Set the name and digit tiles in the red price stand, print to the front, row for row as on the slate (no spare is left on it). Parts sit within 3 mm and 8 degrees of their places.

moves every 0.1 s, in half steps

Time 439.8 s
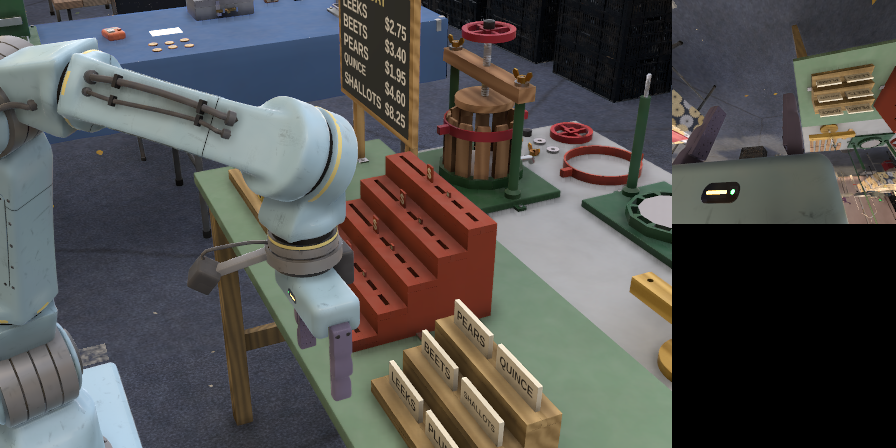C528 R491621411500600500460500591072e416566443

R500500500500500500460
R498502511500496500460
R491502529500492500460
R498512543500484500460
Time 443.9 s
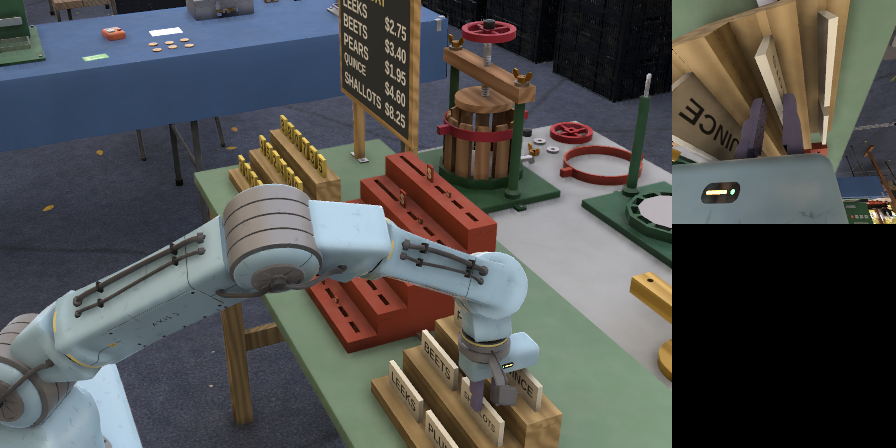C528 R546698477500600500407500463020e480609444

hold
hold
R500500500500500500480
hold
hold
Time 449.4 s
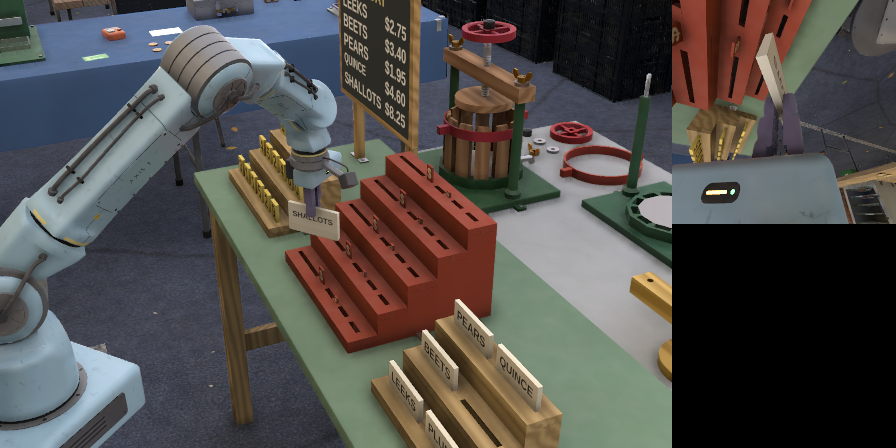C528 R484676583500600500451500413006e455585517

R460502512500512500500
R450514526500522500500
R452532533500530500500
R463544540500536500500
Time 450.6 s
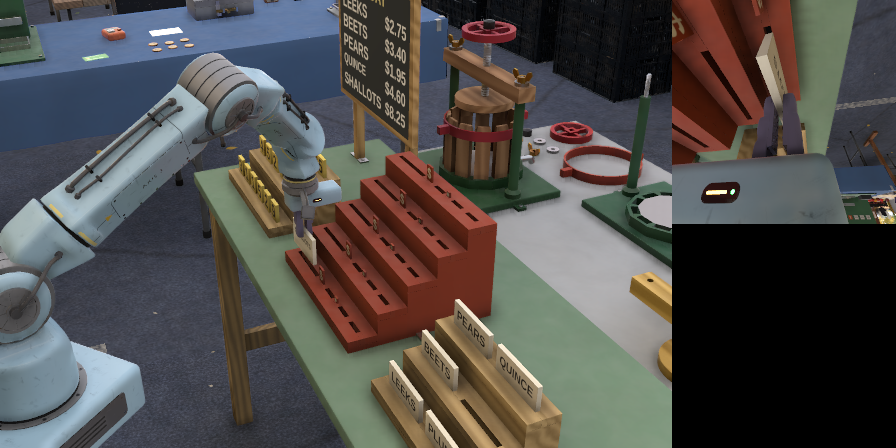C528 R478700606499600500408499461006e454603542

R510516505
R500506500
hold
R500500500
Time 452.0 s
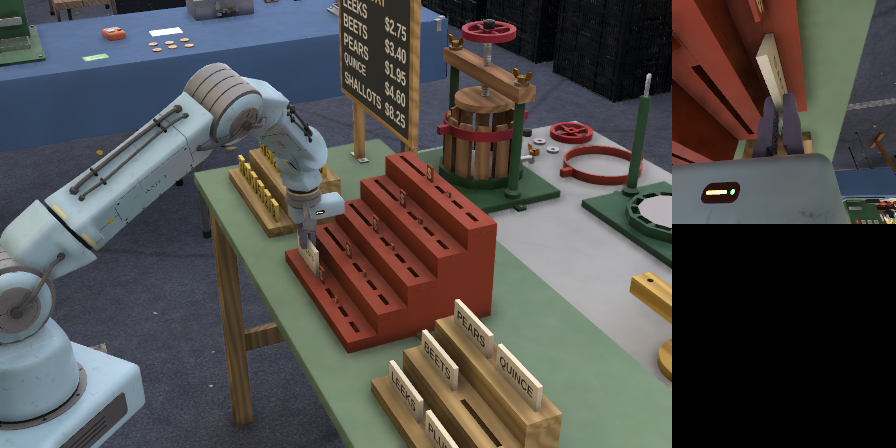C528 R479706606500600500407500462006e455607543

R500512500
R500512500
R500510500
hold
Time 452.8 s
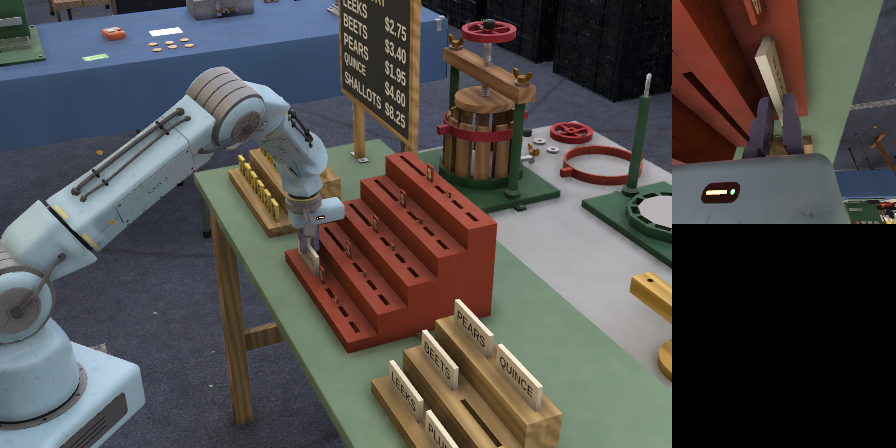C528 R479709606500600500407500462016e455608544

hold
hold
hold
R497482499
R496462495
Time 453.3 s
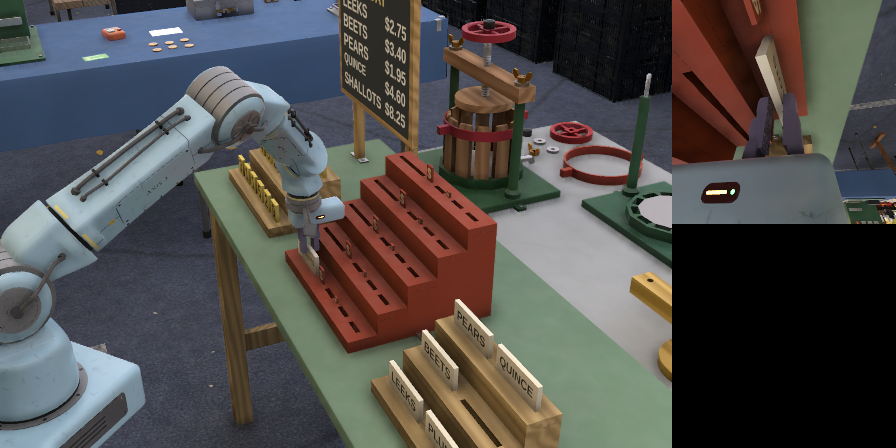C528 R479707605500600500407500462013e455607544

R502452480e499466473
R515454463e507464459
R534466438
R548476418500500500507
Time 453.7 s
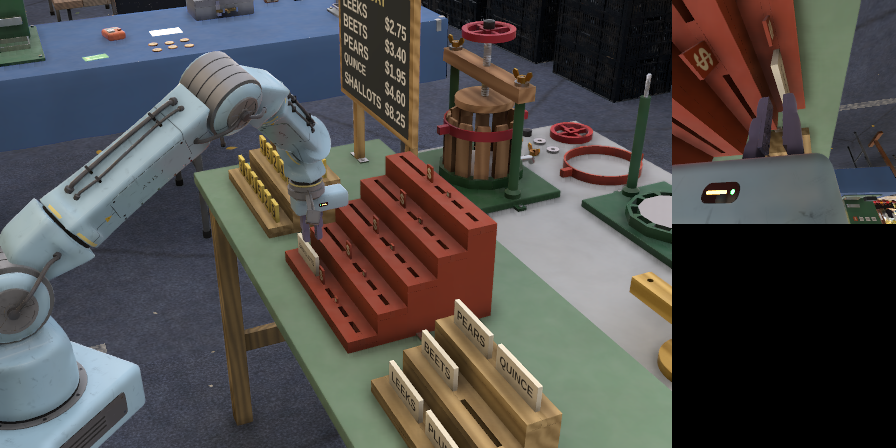C528 R482698597501600500407500462013e456599535

R556482411
R559480412
R559478414
R561478412
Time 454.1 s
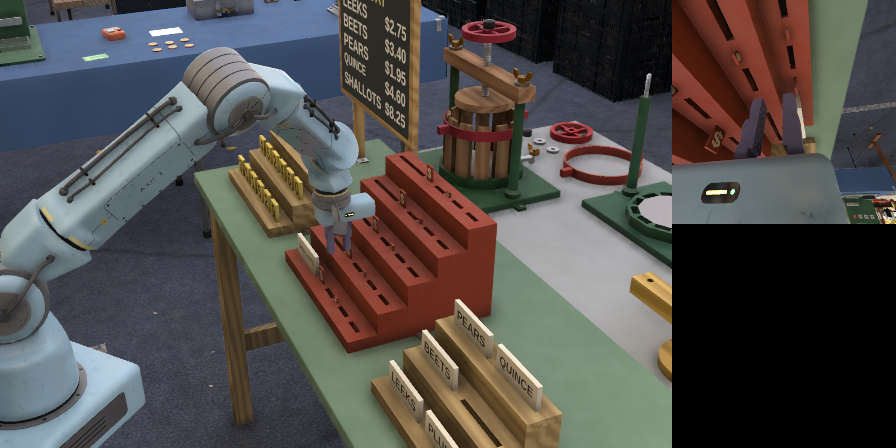C528 R495693578501600500407500462020e460594521

R561478412
R561480412
R561480413
R562478415e516500437
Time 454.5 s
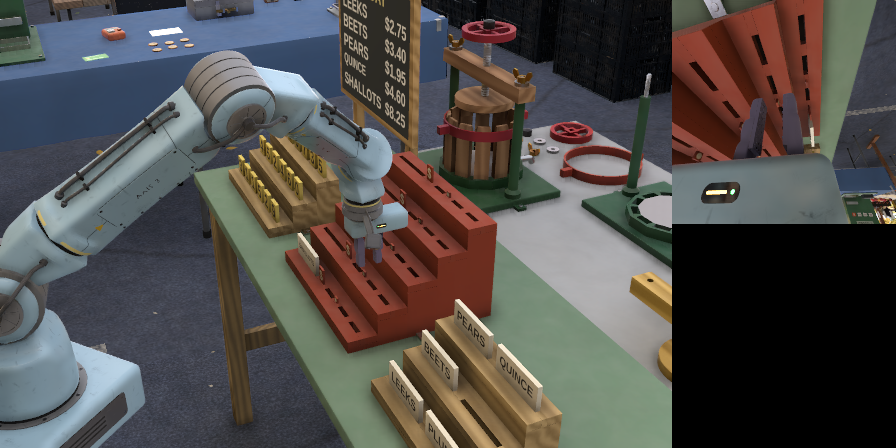C528 R508689559500600500407500462020e463592508

R562478415
R563480413
R562478415
R562478415
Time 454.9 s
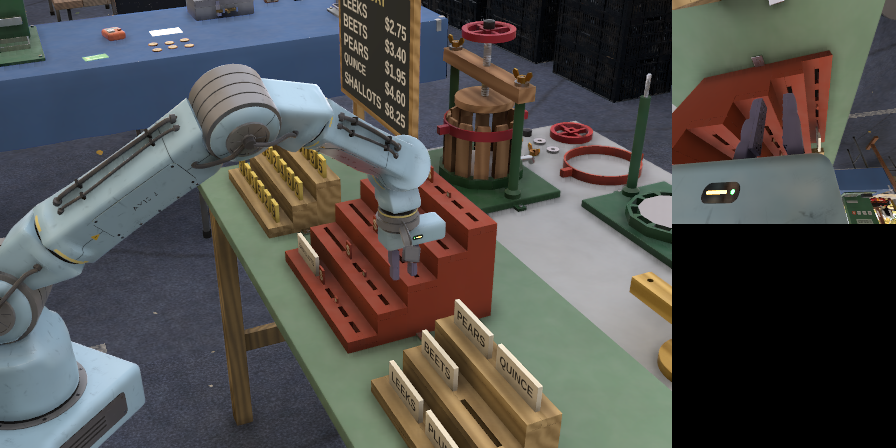C528 R520684543501600500407500462020e466592496

R561480413
R561480413501500502500
R559480414
R561480413
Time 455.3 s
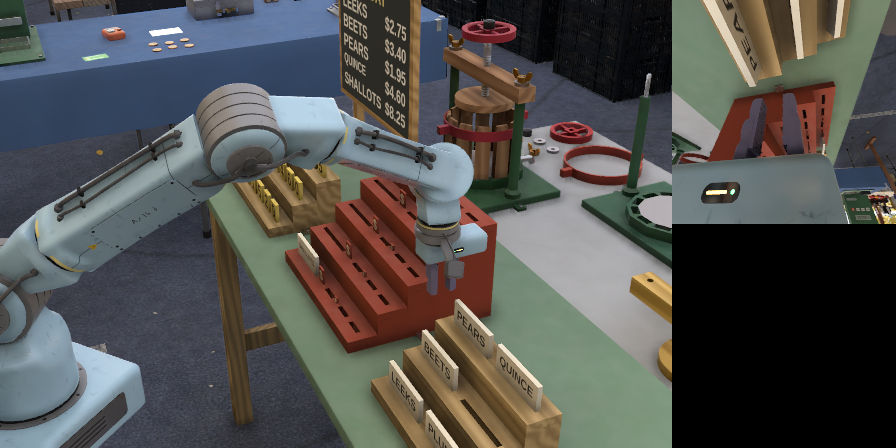C528 R536679522500600500407500462020e469596486

R559482412
R558486410
R554492410
R550500411
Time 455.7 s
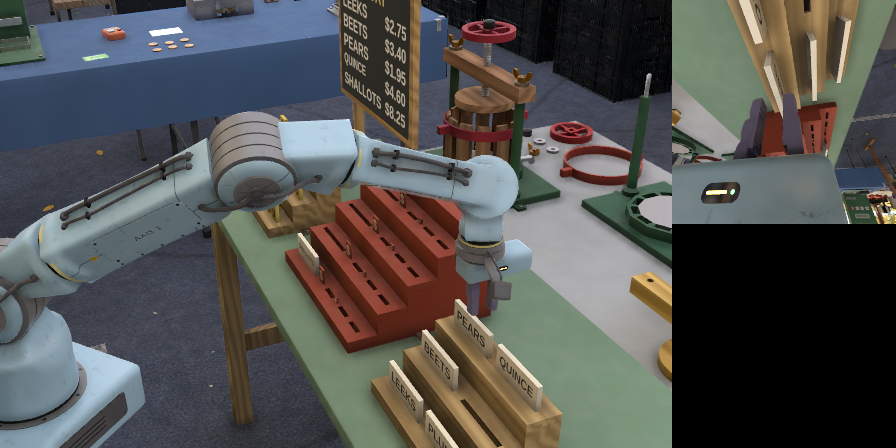C528 R548676502500600500407500462020e473603480

R541512422
R529520442
R514518468
R505514490
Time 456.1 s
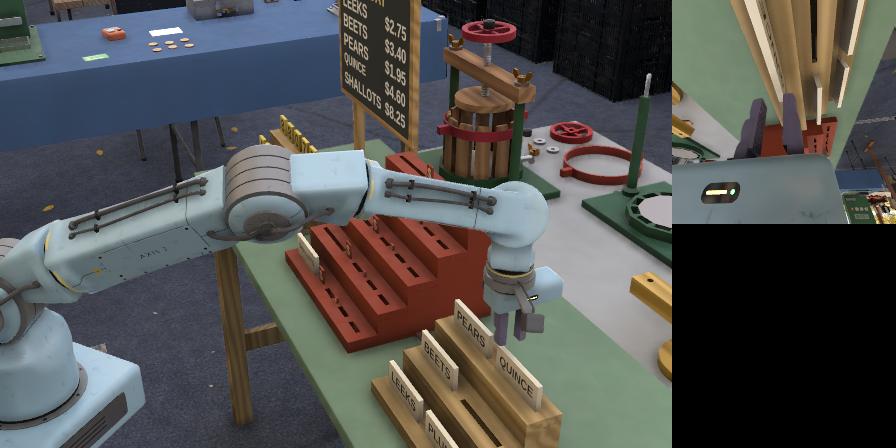C528 R555679489500600500407500462020e476611476

hold
R500502500
hold
R500500500
R500502500
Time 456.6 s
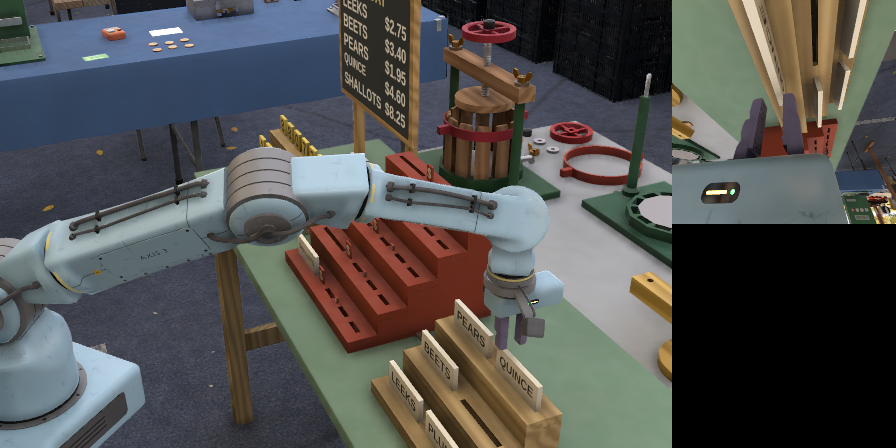C528 R555680489500600500407500462020e476612476

R500516500
R500528500
R503532501498502501500
R505528502
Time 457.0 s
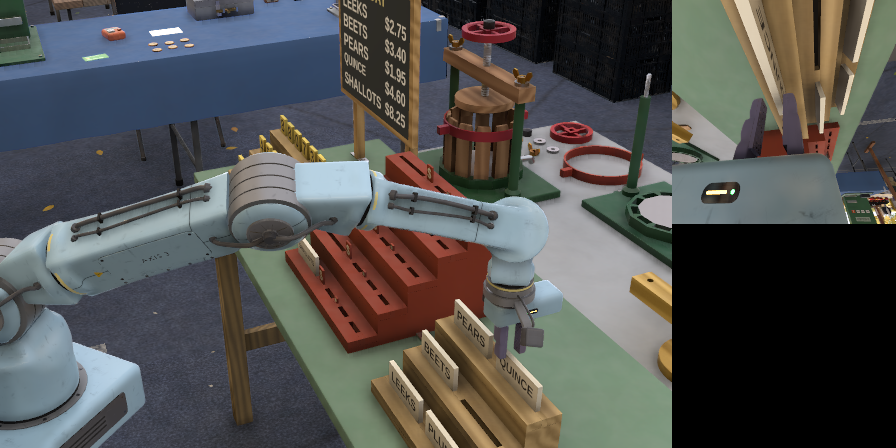C528 R555685489500600500407499463020e477614476

R505516502
R503504501
hold
R501500502500498500480
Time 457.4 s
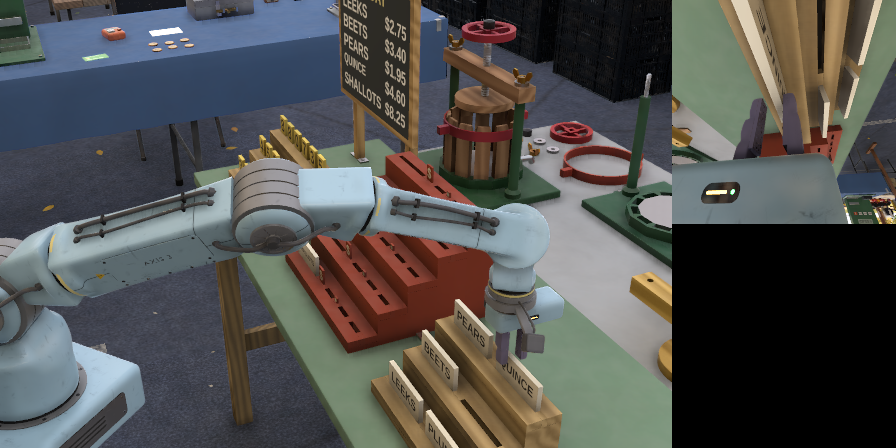C528 R556687489500600499407499463020e478615476

R500500500
Re499502492
hold
hold
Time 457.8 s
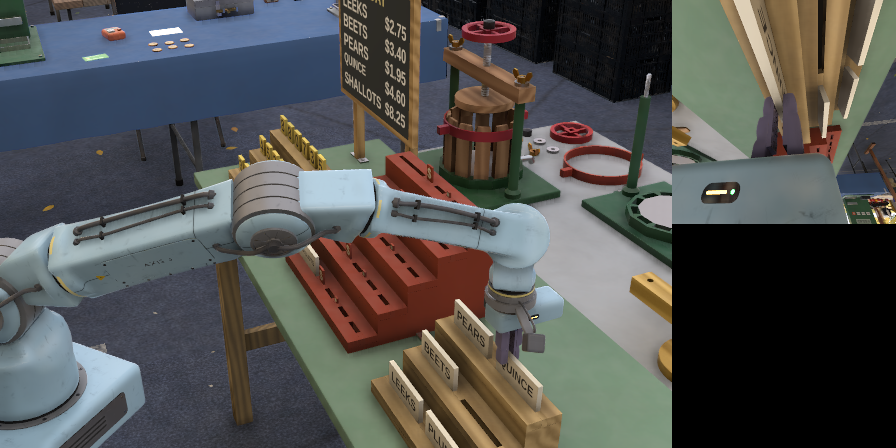C528 R556687489500600499407499462007e478616475

hold
hold
hold
R500482500
R496462501
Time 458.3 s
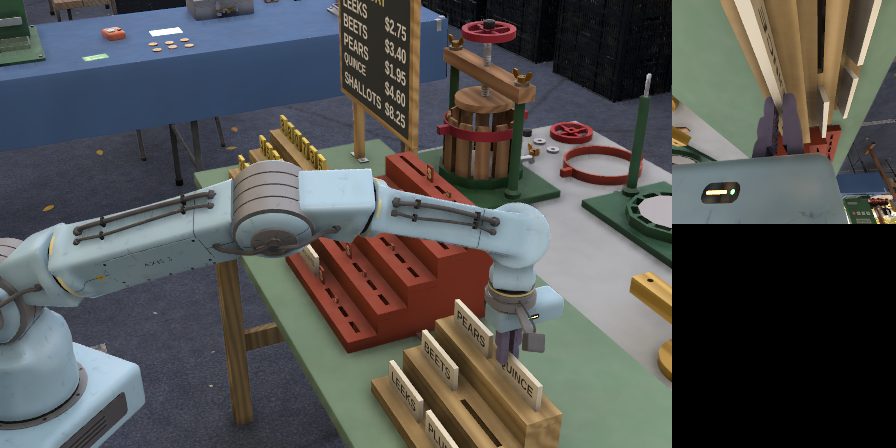C528 R556686489500600499407499462006e478615475

R482452508
R464454519
R442472541
R430492566
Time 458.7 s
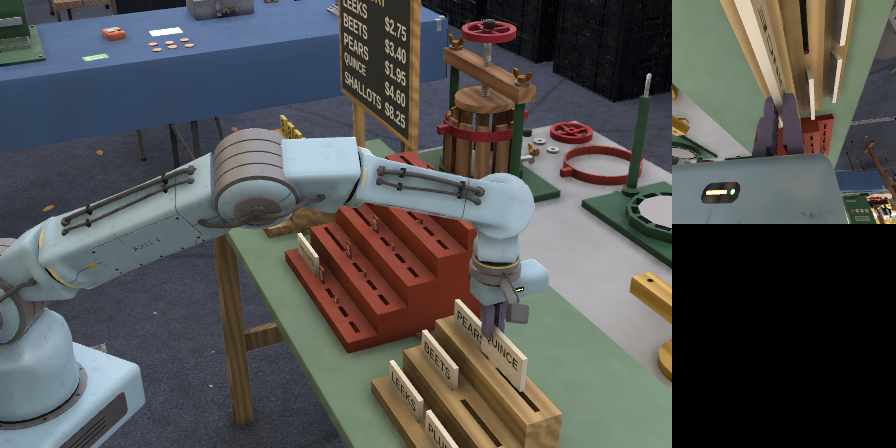C528 R551677492500600499407500462006e472603475

R432504585
R441506592
R445506593
R445506597e485476537
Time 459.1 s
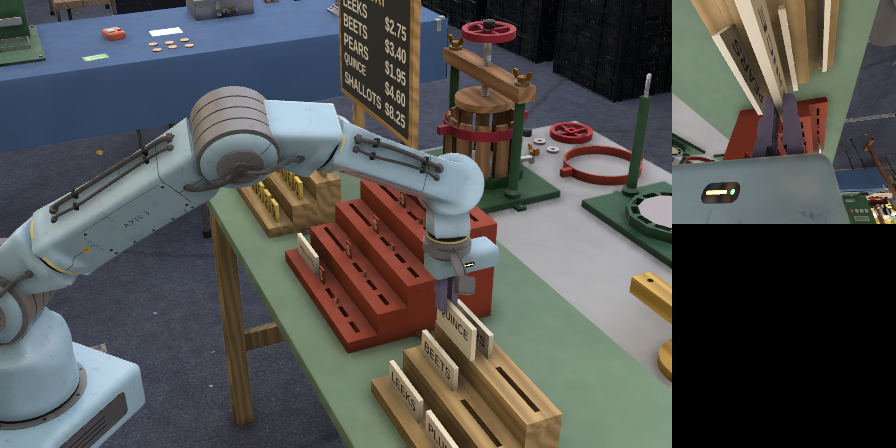C528 R536678510500600499407499462006e467593482

R445506597
R445506593
R445506593
R444508595502500499500
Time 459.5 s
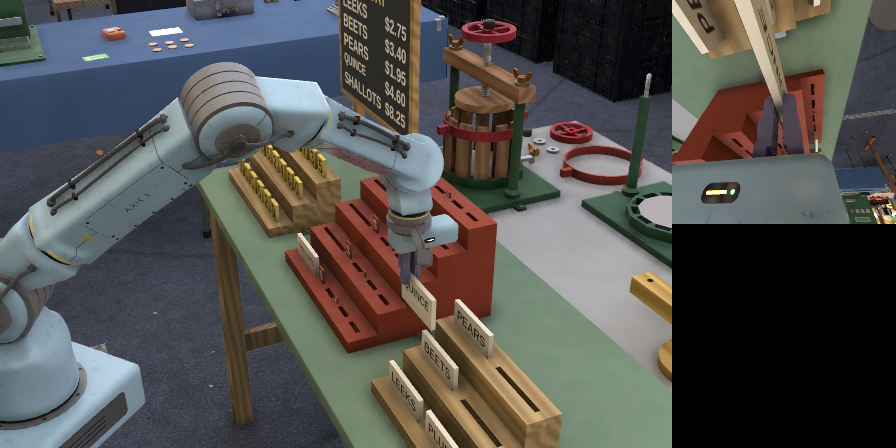C528 R522680534500600499407499462006e464589492

R444506595
R443504594
R443506594
R443508594
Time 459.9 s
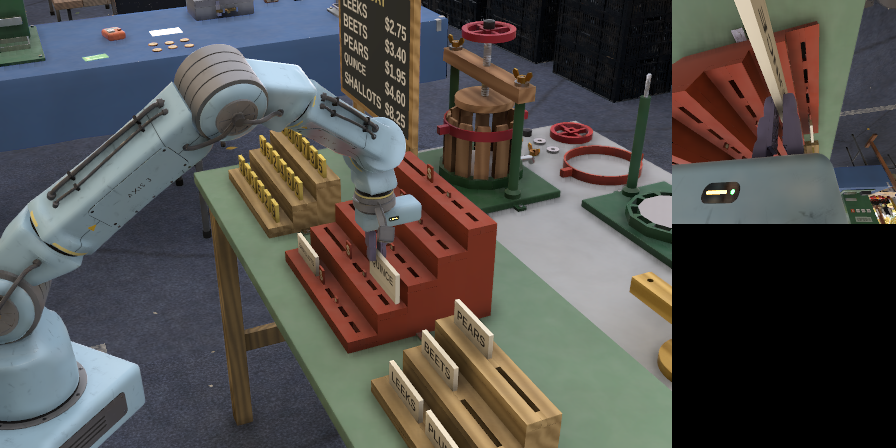C528 R510681554500600500407500462006e461587504

R443506594e489506554
R443506594
R444506595
R446506595
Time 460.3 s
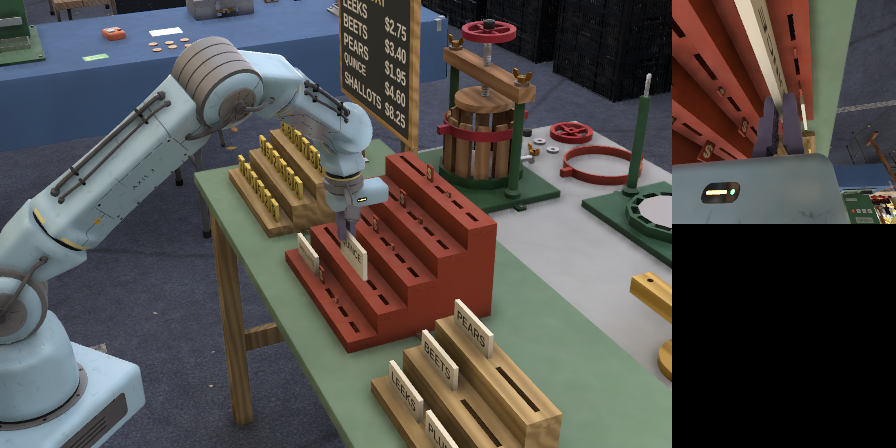C528 R497682575500600500407500462006e458589517

R445506593
R446506595
R451508597
R460512600
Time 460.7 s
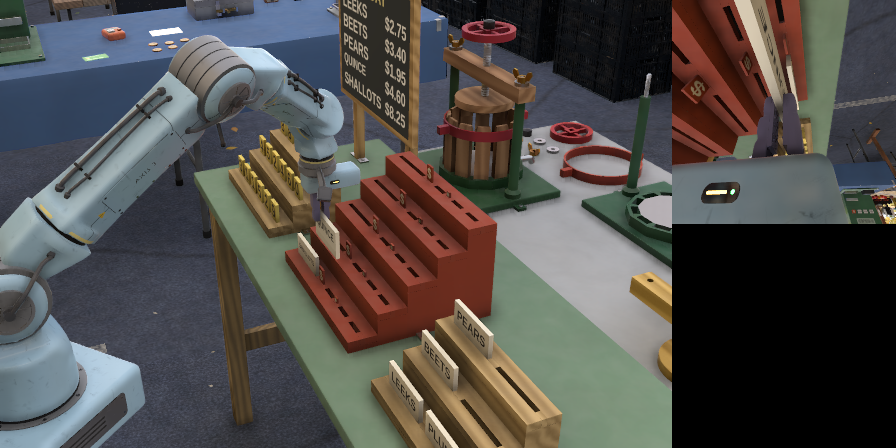C528 R487684593500600500407500462006e454593531

R486516602
R510520598
R529528572
R536532543
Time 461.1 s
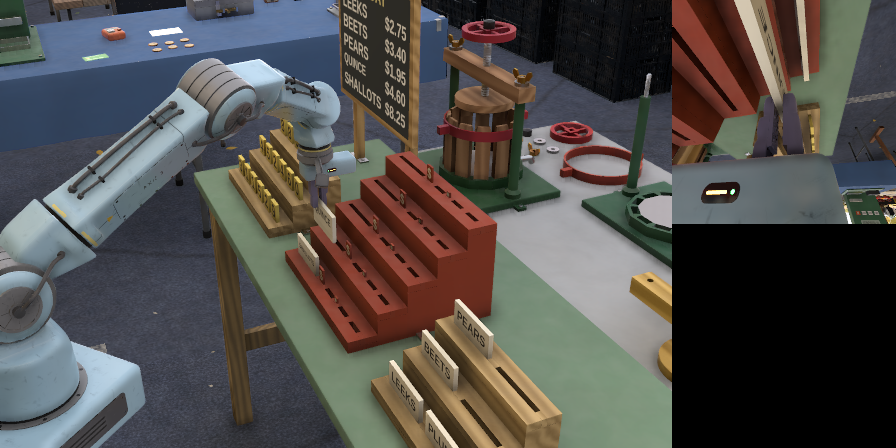C528 R486688616500600499407499462006e452608547

R527526518
R510516505
R500506500
hold
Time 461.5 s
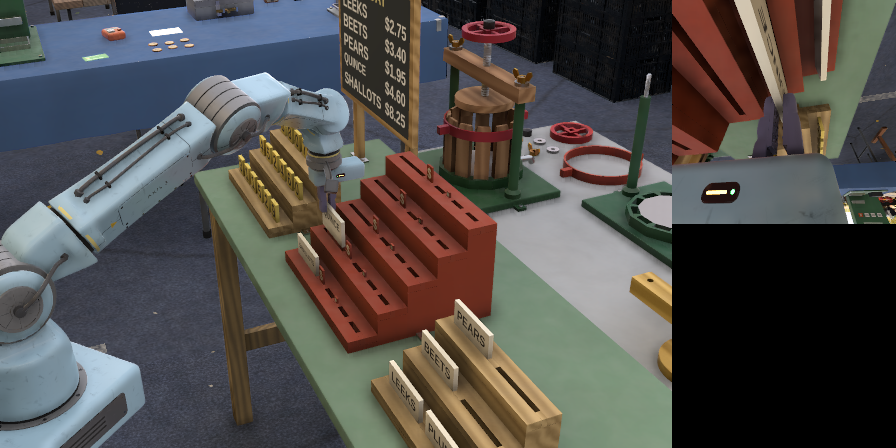C528 R489692618500600500407500462006e453613550

R502500499
hold
hold
R502506499
R502510499
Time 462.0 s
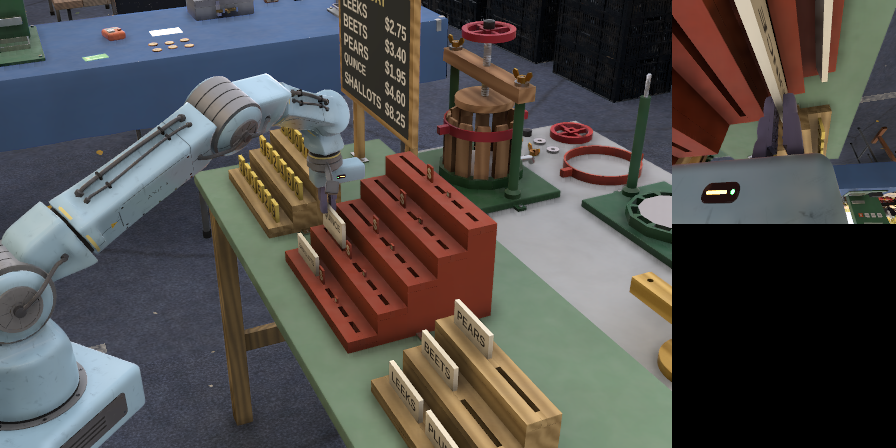C528 R489693618500600500407500462006e453614550

R502512499
R502510499
R500510500
R500512500
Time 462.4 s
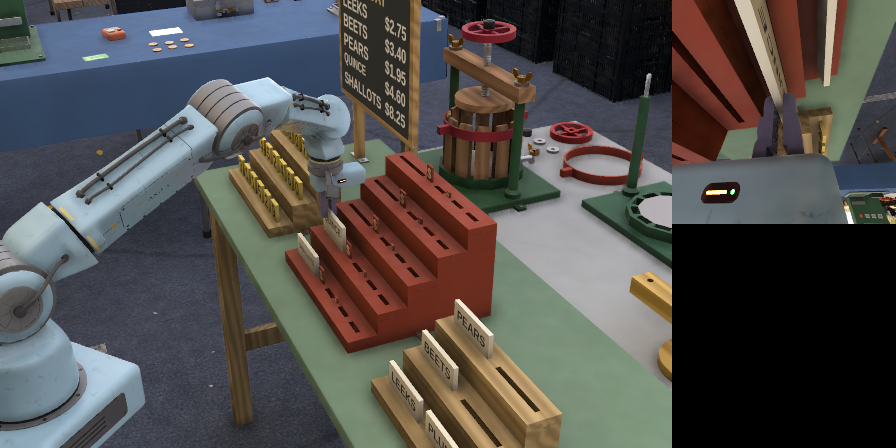C528 R489695618500600500407500462006e454615550

R500512500
R500510500
R500508500
hold
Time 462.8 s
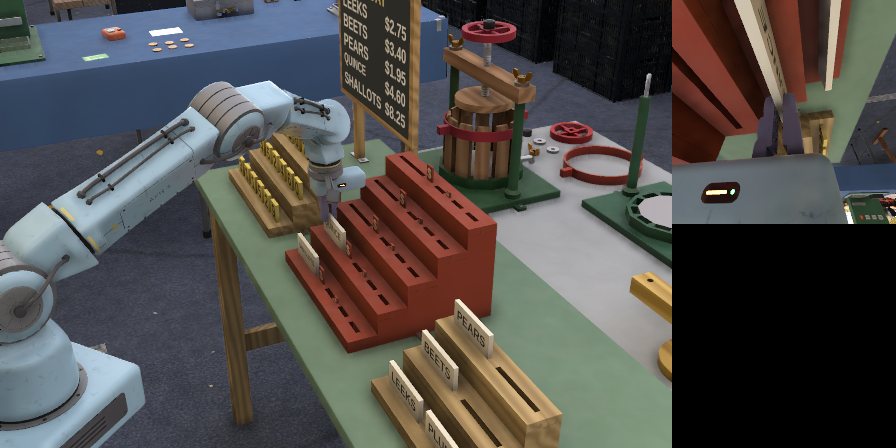C528 R489698618500600500407500462006e454616551

hold
R500500500500500500510
R500500500500500500507
hold
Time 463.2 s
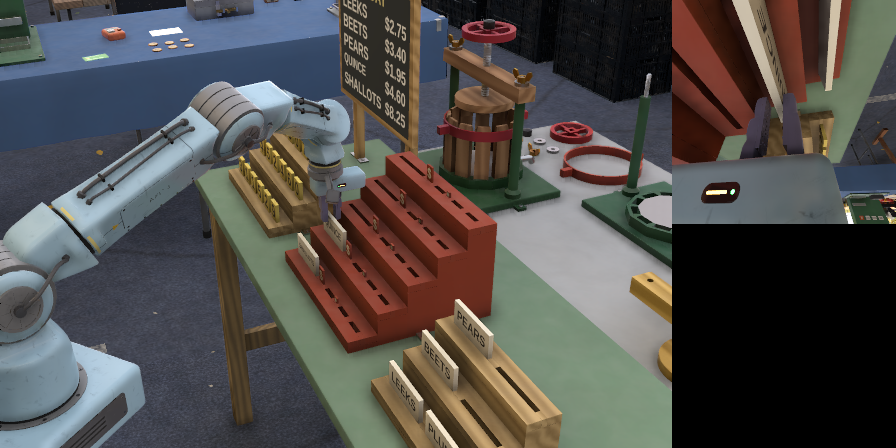C528 R489698618500600500407500462015e454616551

hold
hold
hold
R497484499
R496466495e502478487
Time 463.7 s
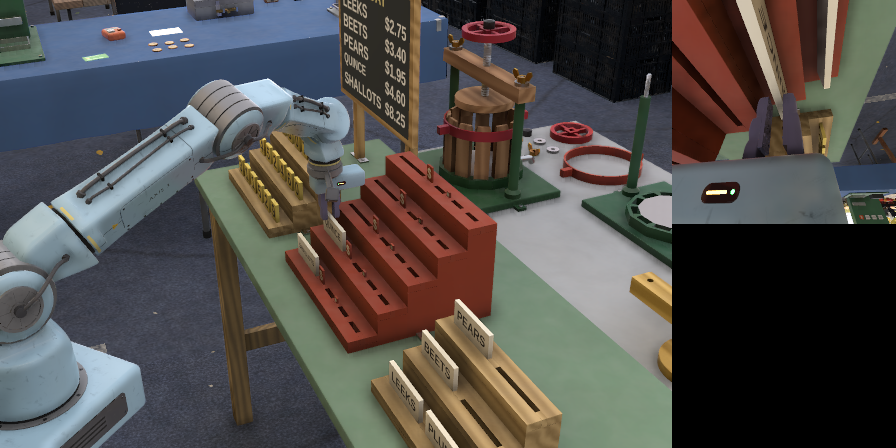C528 R489695618500600500407500462013e454615550

R504454480
R516454461
R528466435
R542482414501500502507
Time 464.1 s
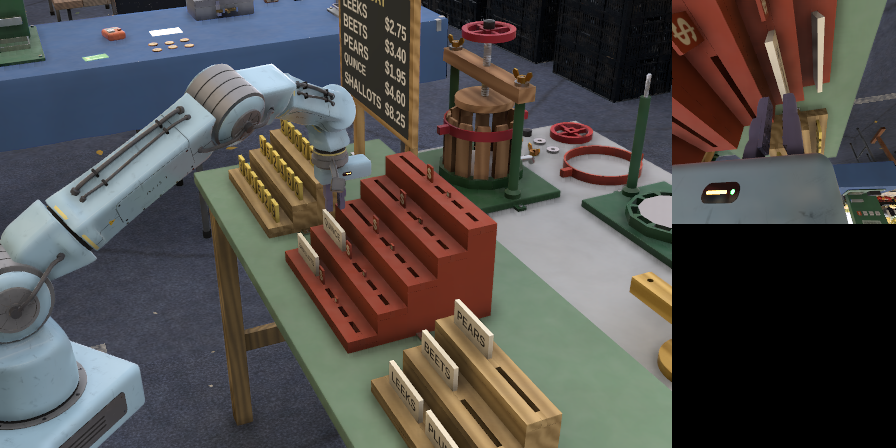C528 R493687607500600500407500462013e456607542

R551490402
R551488402500500500500
R549488403
R551488402
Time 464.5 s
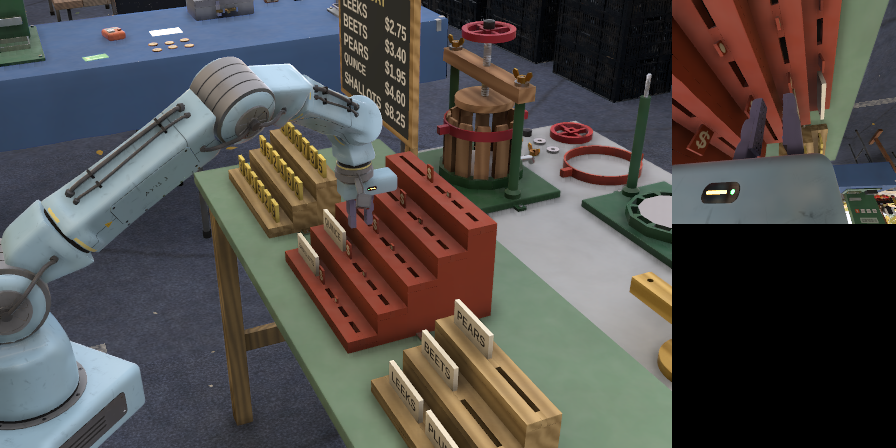C528 R505685586500600500407500462020e461599527

R552488404
R552488406
R552488406e518492437
R553488403e516496437
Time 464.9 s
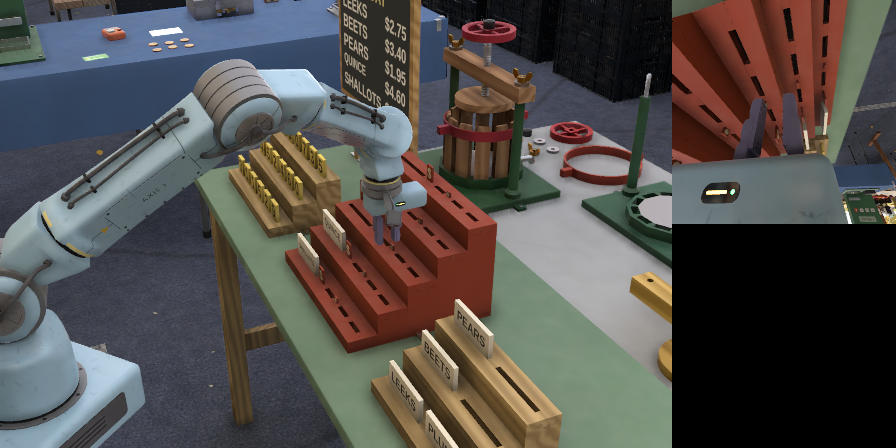C528 R516682565500600500407500462020e465596513

R553490403e515498440
R552488406
R554488405
R554488405
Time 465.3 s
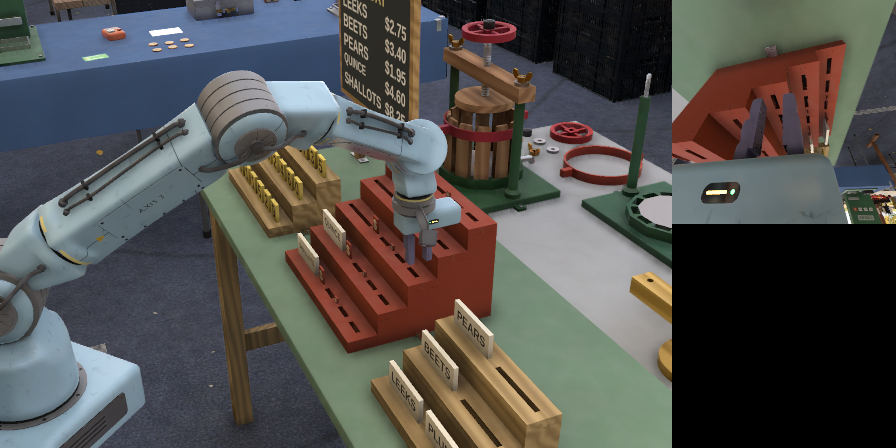C528 R528679544500600500407500462020e467596500

R550490407
R552490404
R552492404
R552494404
